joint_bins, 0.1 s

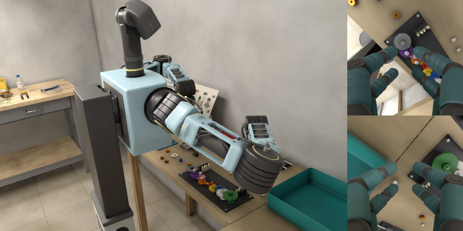R joints 39 70 -57 129 -112 87 99, 356 -258 112, 0 0 -100, -71 70 0, 20, tips 19 -19 131, 19 18 131, -19 18 131, -19 -18 131. L joints 94 34 -100 137 -97 84 68, 287 70 184, 5 2 -100, 82 -57 3, 20, tips 19 18 131, 19 -18 131, -19 -18 131, -19 18 131. Torso joints 799. Base. Camera -250 -930 727, 39 85 -36, 89 -45 -8

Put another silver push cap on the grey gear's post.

128 128 128 128 128 128 128 46 128 128 128 128 128 128 128 128 128 128 128 128 130 147 125 132 123 128 108 46 128 128 128 128 128 128 128 128 128 128 128 128 128 128 128 128
